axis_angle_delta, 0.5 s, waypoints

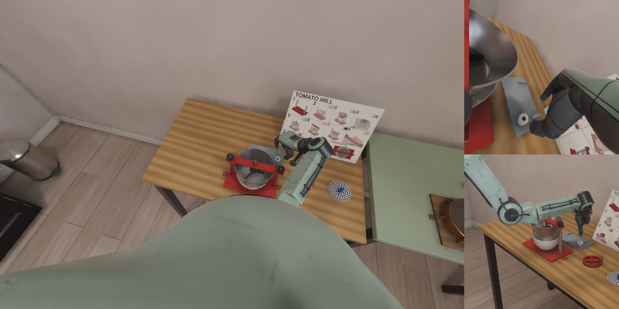R 666 -108 110, 11 5 -99, 74 66 12, 34, tips 19 19 148, 19 93 150, 8 52 89, -13 49 80. Camera 97 15 941, 51 11 -85, 22 -98 0

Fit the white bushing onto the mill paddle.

position: 0.2 0.0 -5.1; rotation: 0.07 0.22 0.97 8.7; gripper: 3.4; thumb: 0.0 0.0 0.0; index: 0.0 0.0 0.0; middle: 0.0 0.0 0.0; ring: 0.0 0.0 0.0
